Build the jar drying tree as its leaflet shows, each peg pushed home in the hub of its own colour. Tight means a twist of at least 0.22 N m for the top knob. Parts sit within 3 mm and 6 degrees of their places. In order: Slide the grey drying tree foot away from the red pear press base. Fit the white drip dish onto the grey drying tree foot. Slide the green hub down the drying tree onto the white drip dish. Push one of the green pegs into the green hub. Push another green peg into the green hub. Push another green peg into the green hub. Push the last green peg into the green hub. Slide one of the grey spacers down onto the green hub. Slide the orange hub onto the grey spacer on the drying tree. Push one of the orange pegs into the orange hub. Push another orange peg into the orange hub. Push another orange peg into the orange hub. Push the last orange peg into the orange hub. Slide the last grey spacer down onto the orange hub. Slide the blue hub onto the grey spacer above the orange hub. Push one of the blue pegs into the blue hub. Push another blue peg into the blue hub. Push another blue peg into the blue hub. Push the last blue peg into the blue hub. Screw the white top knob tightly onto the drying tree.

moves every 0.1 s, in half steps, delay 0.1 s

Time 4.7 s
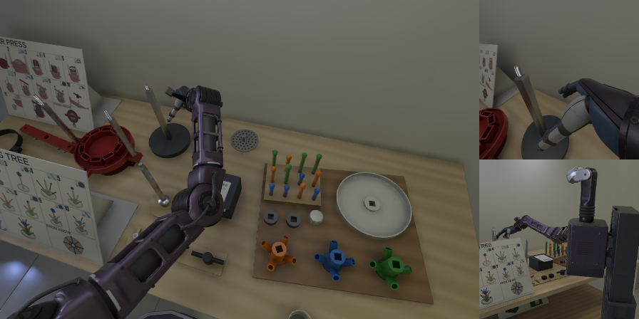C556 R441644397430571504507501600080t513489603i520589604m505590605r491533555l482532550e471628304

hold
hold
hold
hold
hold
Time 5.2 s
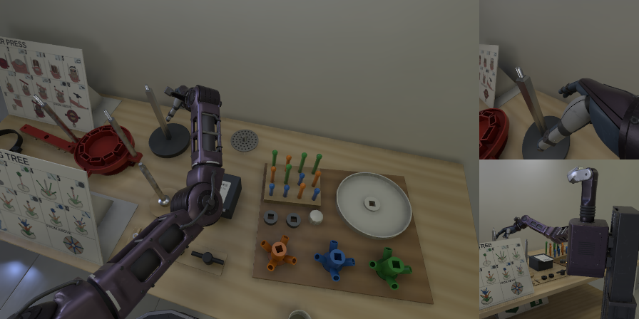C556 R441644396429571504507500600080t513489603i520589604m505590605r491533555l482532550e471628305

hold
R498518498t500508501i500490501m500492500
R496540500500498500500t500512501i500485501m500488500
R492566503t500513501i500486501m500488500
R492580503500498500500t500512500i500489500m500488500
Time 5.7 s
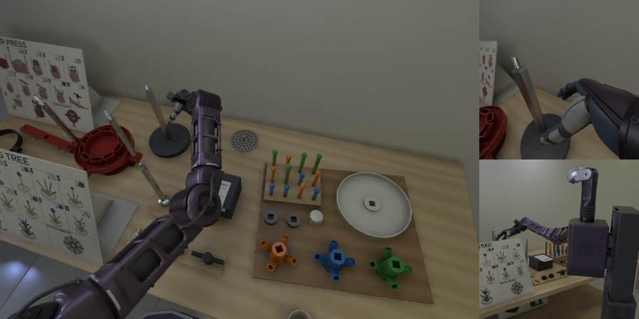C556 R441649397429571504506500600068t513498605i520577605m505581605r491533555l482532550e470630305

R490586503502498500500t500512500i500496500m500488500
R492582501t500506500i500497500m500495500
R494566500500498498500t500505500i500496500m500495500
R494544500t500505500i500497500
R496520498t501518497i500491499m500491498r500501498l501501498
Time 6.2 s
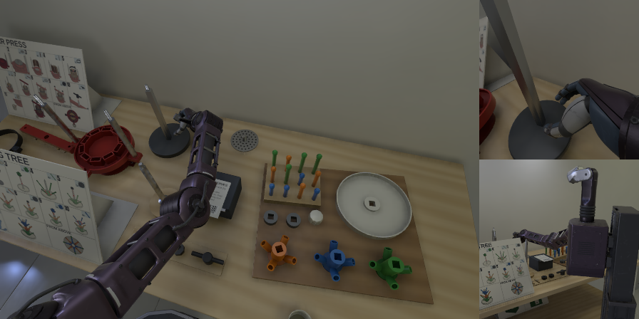C556 R440669398429571503504500600046t513510605i520569606m505569605r491533555l482532550e463636307

Rt500507499i500496499m500496499r500501500l501500500
Rt500497500i501500500m500501500
Ri500503500m500503501r500500501l500500501
R498498498
Ri500501500
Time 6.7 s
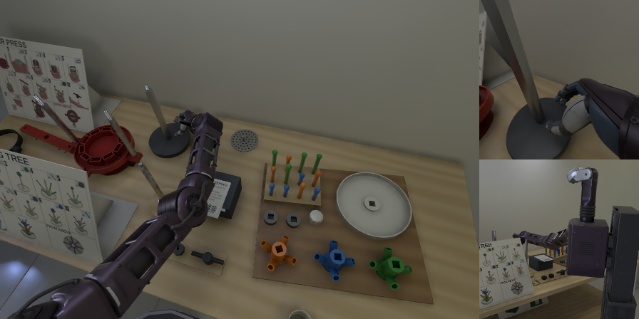C556 R439671398430571503504500600039t513514604i520566605m505566605r492534555l482533550e461636307

hold
Rt500499500
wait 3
R498496496
R498496494
hold
R500498496
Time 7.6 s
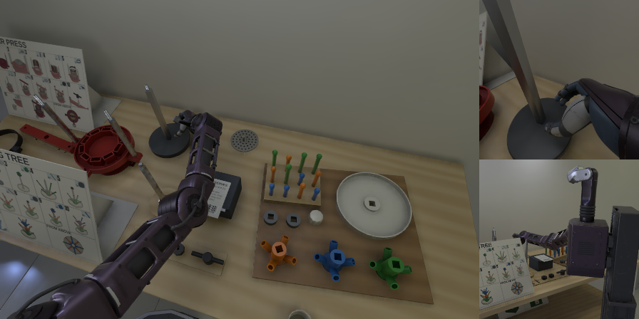C556 R439671398430571503504500600042t513512604i520567605m505566605r492534555l482533550e462637307

hold
hold
R482504499500498502500
R464510501
R448514500
R442514498
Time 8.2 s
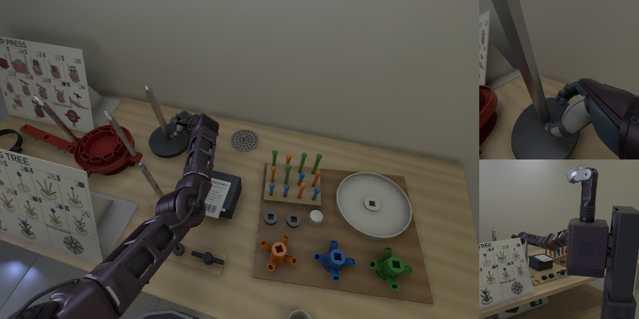C556 R435672398429570502503500600042t513512604i520567605m505566605r492534555l482533550e460637307

R446512498
R456508499
R474504498
R488498499502500500500
R498498498
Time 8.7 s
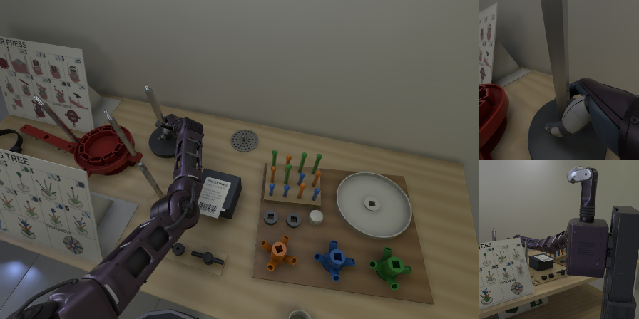C556 R424675398429570502503500600042t513512604i520567605m505566605r492534555l482533550e456641307

Rt500505500i500495500m500495500
hold
Rt500505500i500495500m500495500
Rt500504500i500495500m500495500
Rt500504500i500495500m500495500
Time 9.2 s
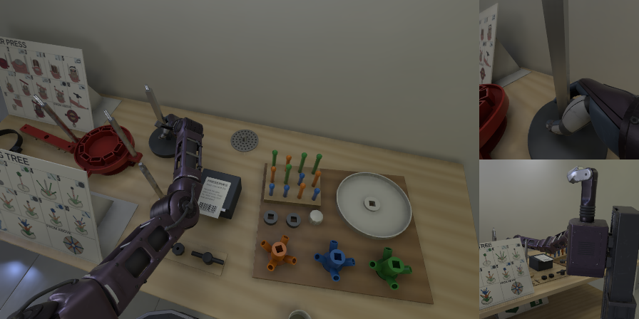C556 R424675398429570502503500600032t513517604i520561605m505561605r492534555l482533550e456641307

Ri500495500m500495500
Rt500504500i500495500m500495500
Rt500504500i500495500m500495500
Rt500504500i500495500m500495500
Rt500504500i500495500m500495500
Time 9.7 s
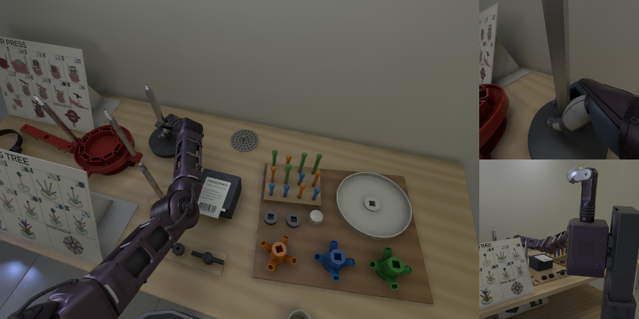C556 R424675398429570502503500600019t513522604i520554605m505553605r492534555l482533550e456641307

Rt500504500i500495500m500495500
Rt500504500i500495500m500495500
Rt500504500i500495500m500495500
Rt499505500i500495500m500494500
Rt499505500i500495500m500494500
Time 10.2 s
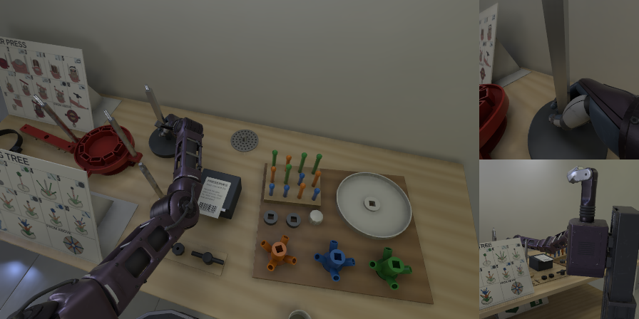C556 R424675398429570502503500600006t513528604i520546606m505547606r492534555l482533550e456641307

Rt500505500i500496500m500495499
Rt500505500
Rt500501500i499497499
Rt501514495i496489496m499492496r500500499l500500499
Rt504527486i495483492m498486492r500500497l500500498
Rt505534479i494480489m497482488l501500498
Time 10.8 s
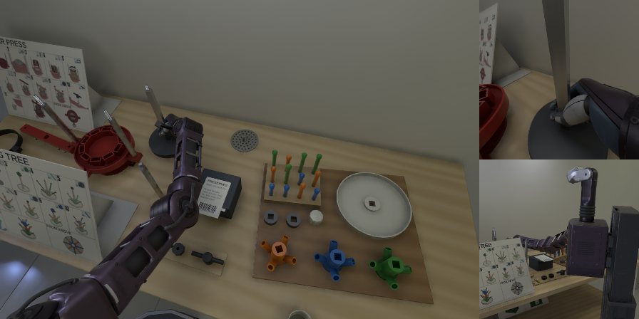C556 R424675398429570502503500600000t513532605i520544606m506543606r492534555l482533550e456641307

Rt505531481m498485490l501500498
R511498489r500500498l501501498
R526496476t504528483i495484491r500500498
R541496461t504527484m498485491r500500498l500500498
R554496448t504527484i494483492m498484490r500500498l500500498
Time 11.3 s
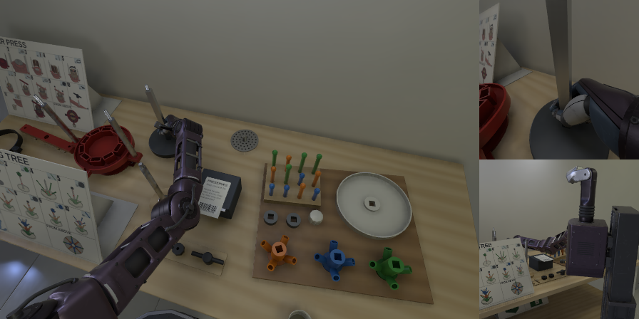C556 R424675397429570502502500600000t513538602i520542605m505541605r492534552l482534547e458642306

R562496442r500500498
R562496444r500500498l500500498e565502453
R558496446
R554496448
R549496454r500501499l500501499
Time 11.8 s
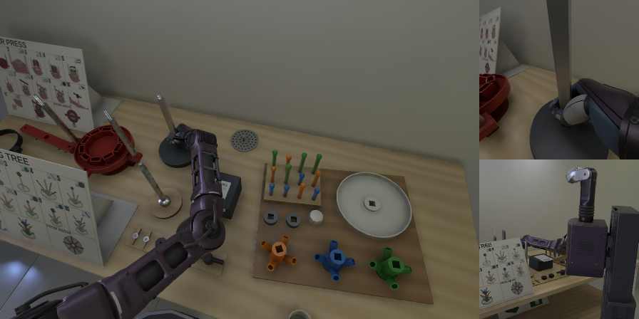C556 R436675386429570502502500600000t514539602i522544606m506542605r492534549l482534544e472645294

R538494465
R524494476
hold
Rr500501499l500501499
hold
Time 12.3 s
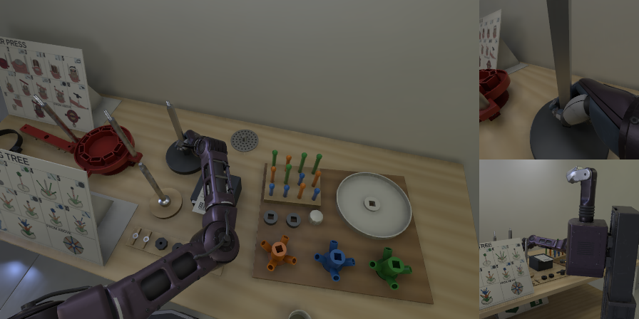C556 R442675380429570502503500600000t514539602i522544606m506541605r492535548l482535543e479644288

hold
hold
R500496496500500500500
hold
hold
hold
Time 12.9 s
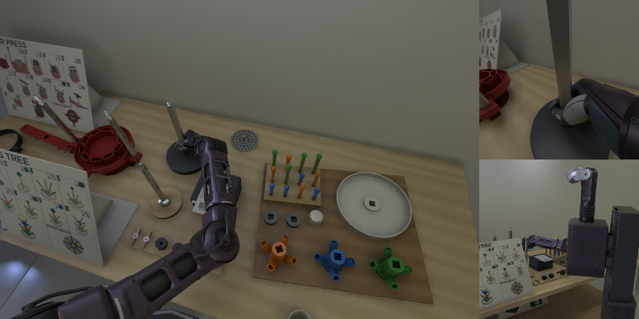C556 R442675380429570501502501600000t514539602i522543606m505541605r492536547l481535542e478644289

R498498496500500500500
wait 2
Rt504526483i494485492m498487492
Rt503525483m498488493
Rt501513492i498493497m499494496
Rt499498499i502501500m499500500
Rt499496500i502504501m499503500
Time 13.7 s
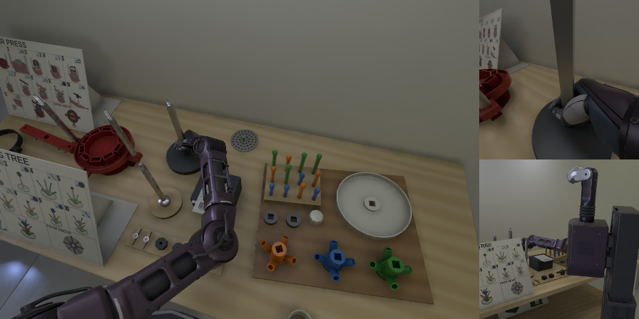C556 R441675380429570500502501600000t514540601i522542605m506539604r492536547l481535542e478644289

Rt498494500i501506501m499505501
Rt498486502i500513501m500515501r500500501l500500501
R502498498t498478502i500519500m500521500r500497503l501498503
Rt498483502m500523499r500498505l500499503
Rt499489501i498509499m500512500r500499503l501498505
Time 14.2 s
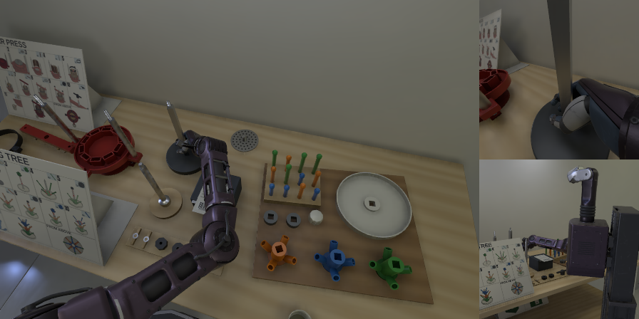C556 R442675380429570501502501600021t512523603i523558606m505557605r492534549l482534544e478644289

Rm500503501r500500502l500499503
Rt500498501i498500500r500500502
R514494497502500500500t501495501i498504500m501502500l500500501
R540488495502502500500t501496501r500500502l500500501
R570482493502502498500r500500502l500500501
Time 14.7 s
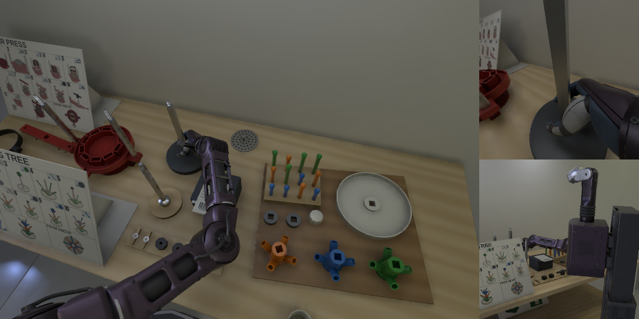C556 R444675379429570501502500600038t512514604i520565606m505565605r492533553l482533548e478644289

R590476492500504498500m500501500l500500501
R595462485500510498500t500496500i500504500m500504500r500500502l501500502
R588446476498518498500t500496500
R582432466498526496500
R574424463498530494500
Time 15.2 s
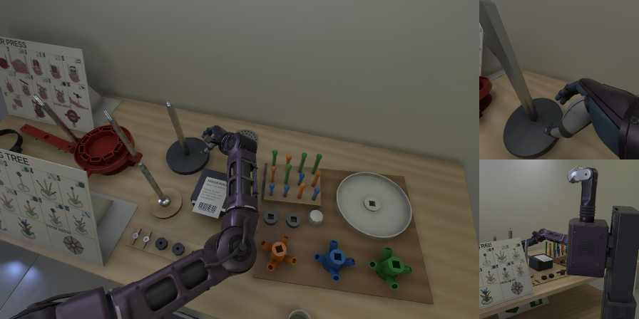C556 R466665376430571508512501599048t512509604i520570606m506570605r492533555l482533550e487637284

R568424463498532494500
R564426465498532494500
R558434468496528496500
R544450475498522496500
R527472484498514498500
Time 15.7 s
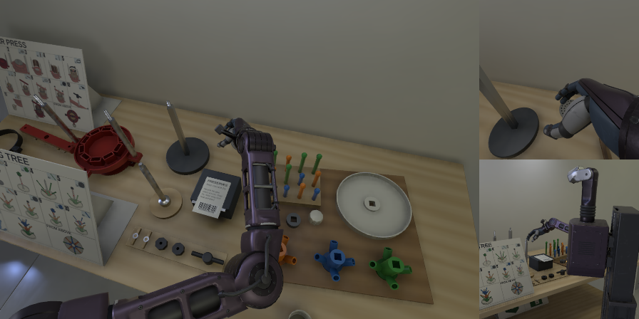C556 R483647368438575524538502593049t512508604i520570606m506570605r492533556l483533550e498629270

R510488493
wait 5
R498500500
hold
R498500500
R498500500
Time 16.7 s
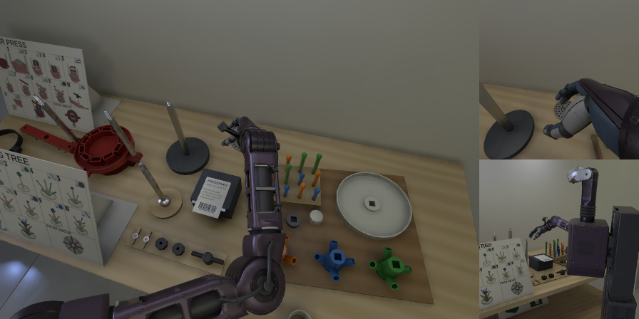C556 R486645367439575526542502591049t512508604i520570606m506570605r492533556l483533550e499629268

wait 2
Rt500499500i500501500
Rt500495501i498506501m499491498
Rt500489500i496512500m498473483
Rt501484499i495516498m499468467
Rt501486498i495512497m501477463
Rm501491474
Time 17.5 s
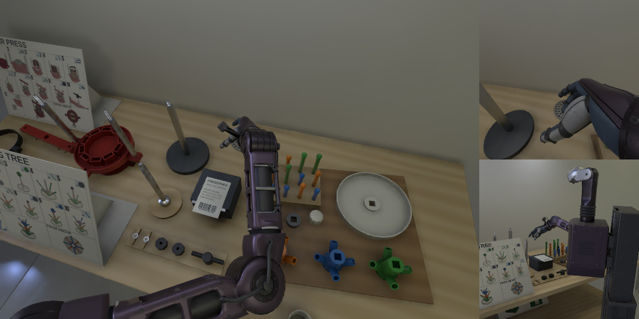C556 R486645367439575526542502591054t513496605i515584605m504541581r492533556l483533550e499629268

Rt500496499m500499490
Ri499501500m500500496
hold
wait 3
B497497500
B491491500
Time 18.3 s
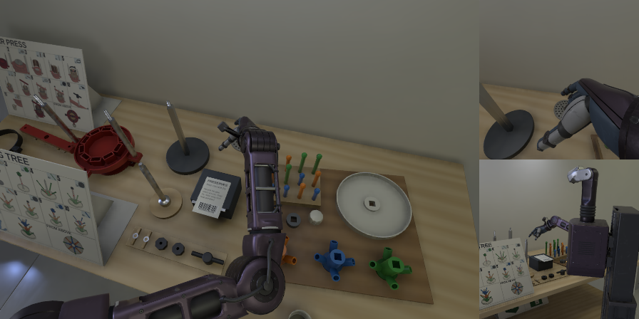C556 R486645367439575526542502591061t513489603i513589604m505537563r492533556l483533550e499629268

B482482500
B473473499
B466465499
B460459500
B457456500
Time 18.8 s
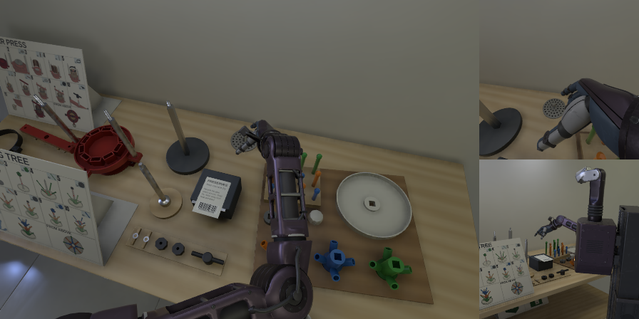C556 R501645362440575526542502591061t513489603i513589604m505537563r492533556l483533550e513629264

B455454500
B455454499
B456456500
B460460500
B466466500
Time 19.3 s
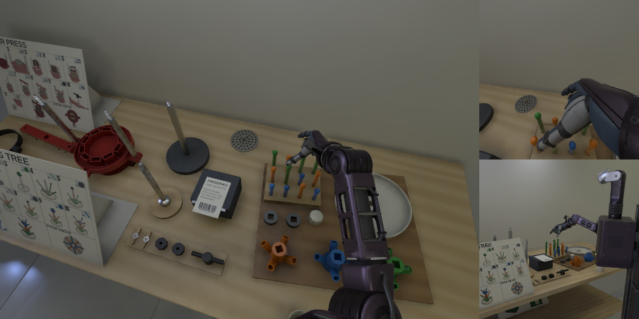C556 R533645352439575526542502591061t513489603i513589604m505537563r492533556l483533550e545629253

B474474499
B483482499
B492491500
hold
hold
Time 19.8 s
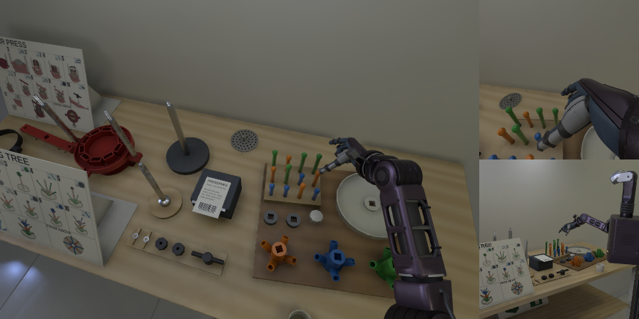C556 R550645346439575526542502591061t513489603i513589604m505537563r492533556l483533550e562629248

hold
hold
hold
hold
hold
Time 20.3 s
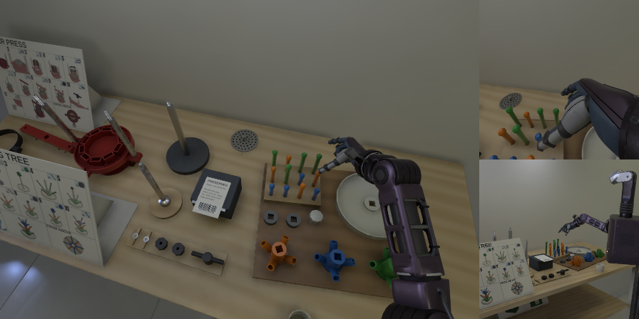C556 R550645346439575526542502591061t513489603i513589604m505537563r492533556l483533550e562629248

E499501
E484507
E459519
E435531
E427534
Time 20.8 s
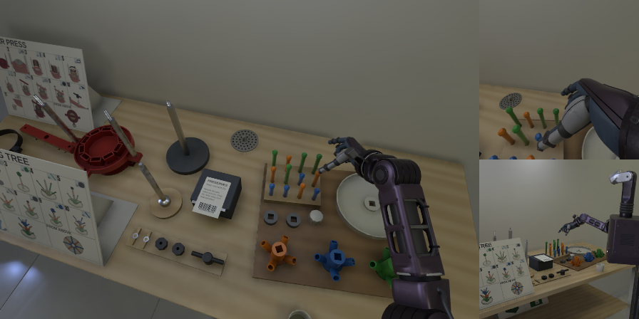C556 R550645346439575526542502591061t513489603i513589604m505537563r492533556l483533550e562629248

E443527
hold
hold
hold
hold
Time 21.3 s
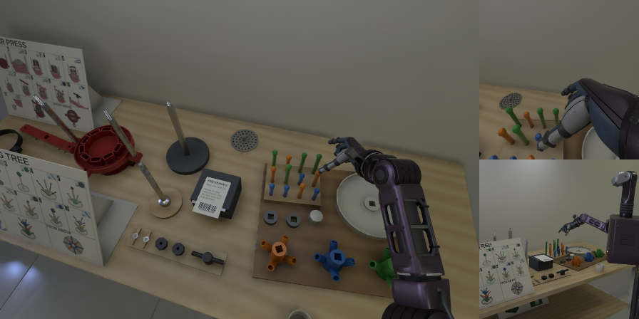C556 R550645346439575526542502591061t513489603i513589604m505537563r492533556l483533550e562629248

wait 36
R499500498t500502501i500498501
R514514492499508498500t500509500i500489498
R530530483498516496500t500514496i500483491
R549550472498524496500t500514490i500486489
R562562467498530494500t500512491i500494496
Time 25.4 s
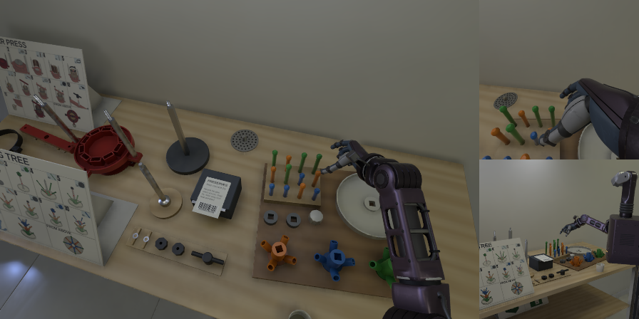C556 R553648345442576529547502588046t513498604i513577603m505537563r492533556l483533550e562631246

R568568466496534495500t500512498i501491500m500500498r500501498l500500498
R570570466496534495500t500502496i500499497m500499500r499500500l500500499
R570572466497534493500t500507499i501492497m500500499r500500499
R570572466497536493500t500496496i500504496m500500501r500500501l500500501
R568568466497534493500t500503499i500497499m500500499r500501500l500499500e491524478
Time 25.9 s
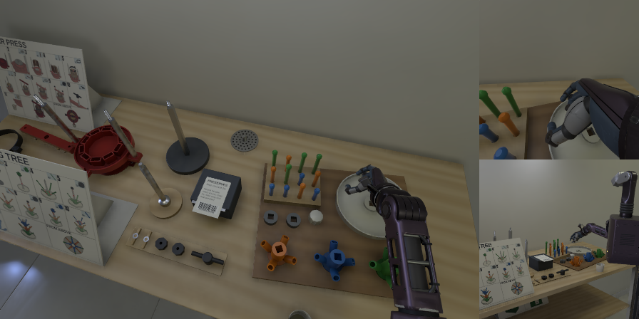C556 R571666337455579542570502572028t513511594i513567594m505536562r492534555l482533549e560639236

R563564469496532495500t501510498i501490497m500500497r500500498l500500498e489520485
R550552474496526495500t500497499i500503500m500500501r500500501l500500501
R534536483498518496500i499507500m500500501r500500501l500500501
R516518491499510498500
R505506496
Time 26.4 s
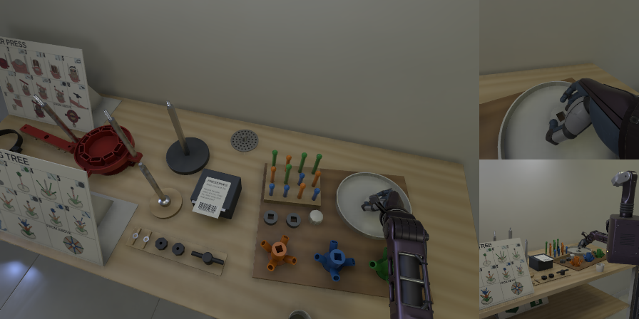C556 R586680330469582549585500553027t513512593i513567593m505537562r492534555l482533550e558645232

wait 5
R496498502
hold
R496498502
hold
hold
R498502501
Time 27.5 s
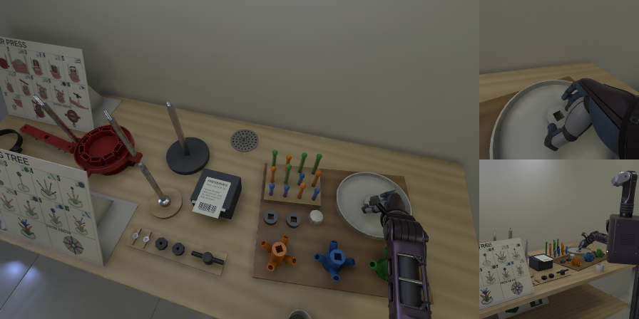C556 R587681330470582549586501551033t513508592i512571593m505537562r492534556l482533550e557645232

R498506501
R498508501501500497500
R496510502
R496510502
R498510501
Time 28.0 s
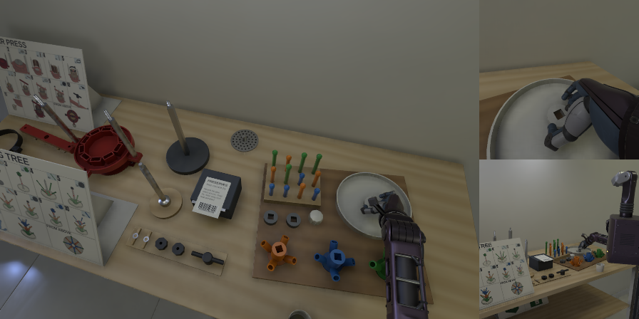C556 R587683330471582550586499551033t513508592i512571593m505537562r492534556l482533550e557646232

R498508501
R498508501
R498510501
R498510501
R498508501
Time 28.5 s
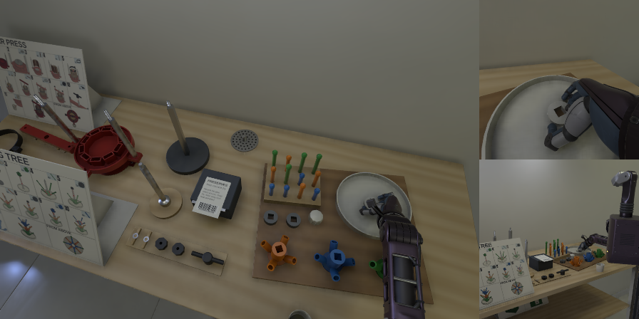C556 R587686330471582550586499551033t513508592i512571593m505537562r492534556l482533550e556647233

R497508499
R497498499
hold
hold
hold
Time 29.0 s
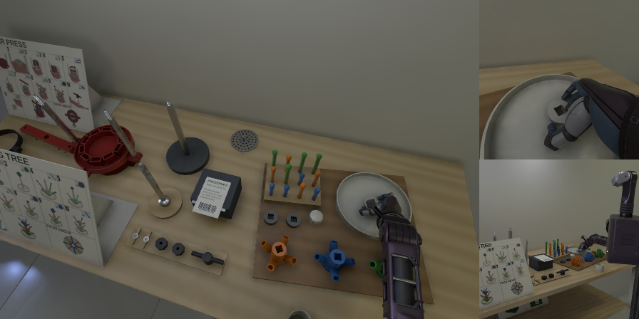C556 R587686330471582550586499551033t513508592i512571593m505537562r492534556l482533550e556647233

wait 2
R497500499t500503499i501495499
Rt500505498
R498502501
R498500501i501495499
Rt500503500i500499500
Rt500504500i500496499r500500499l500500499
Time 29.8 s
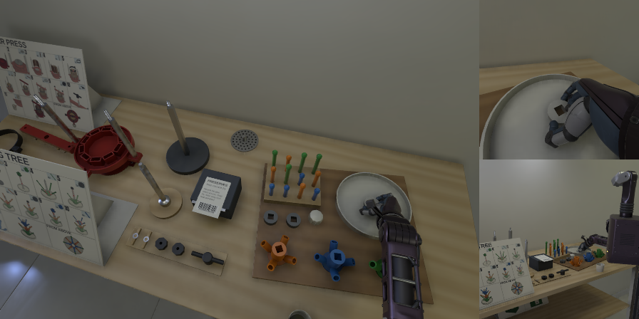C556 R587687330471582550586499551026t513512591i513566592m505537562r492534556l482533550e556647233

Rt501508499i501492498m500500497r500500497l501500498
Rt501511498i502489497
Rl501500498
Rt500508498i501493498m500500497r500500498l501500498
Rt500504499i500495499r500500498
Rm501500497r500500498l500500498
Rm501500497r500500498l500500498
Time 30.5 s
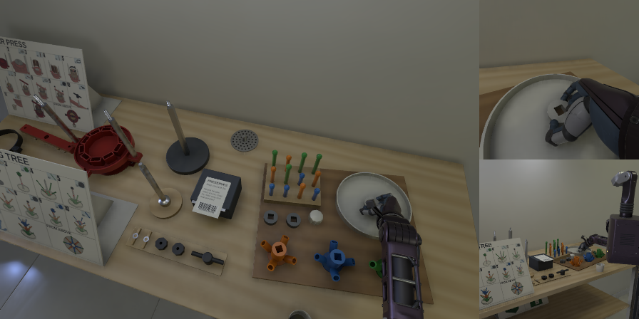C556 R587687330471582550586499551024t513514591i513565592m505537557r492534552l483533547e556647233

R497484499r500500498
R497460499
R496426502m500501498r500501498l500501499
R496400502t501505499
R493386503t501506499i501493498l500501499
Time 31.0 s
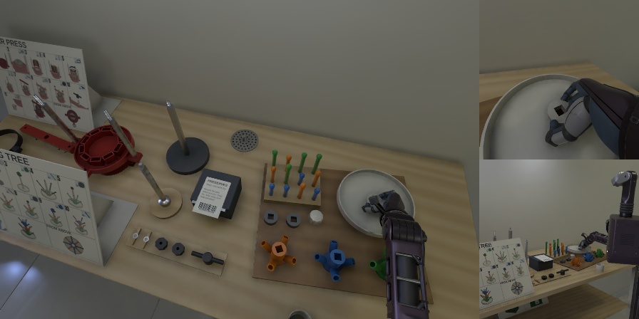C556 R587679331471582550586499551025t513514591i513565592m506537554r492534549l482533545e557645232

R486382508t501508499i501492498r499501499l500501499
R480382513500502500500t501509498i502491497e521456519
R474384515t501510498i502490497l500501499e519454524
R472384516t501511498i502489497r500501499e516452532
R474384515
